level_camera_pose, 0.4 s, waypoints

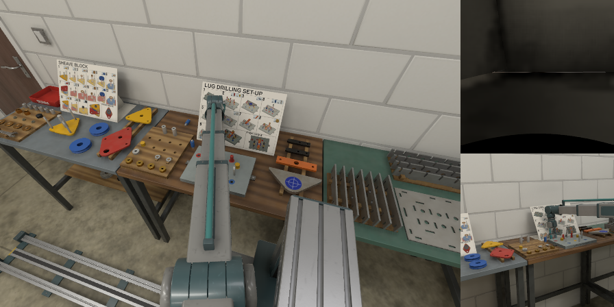R -78 767 814, -4 99 -15, 97 0 -25, 31. Base. Camera 786, 0 72 70, 100 0 0
R481692453496599485597500475031 B500500500

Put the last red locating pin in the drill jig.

R481692453496599485597500475009
